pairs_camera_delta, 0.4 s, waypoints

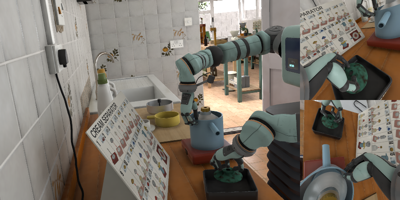R 163 77 1107, 43 70 57, -54 70 -46, 1, tips 13 31 105, 20 44 105, 6 45 105. L 231 210 905, 23 80 55, 94 -5 -33, 18, tips 14 -18 91, 14 -59 92, 5 -38 53. Base. Camera 502, -10 -97 -23

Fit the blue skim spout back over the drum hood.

R: position x=+0 y=-2 z=+0 rotation rx=+0.2 ry=+0.0 rz=-0.2 grip=+6 thumb thumb_x=+0 thumb_y=-3 thumb_z=-1 index index_x=+0 index_y=+4 index_z=+0 middle middle_x=+0 middle_y=+4 middle_z=+0 | L: position x=+0 y=+0 z=+0 grip=-15 thumb thumb_x=+1 thumb_y=-10 thumb_z=-4 index index_x=+2 index_y=+10 index_z=-5 middle middle_x=+0 middle_y=+0 middle_z=+0 | base forward=+0 left=+0 turn_left=+0.0
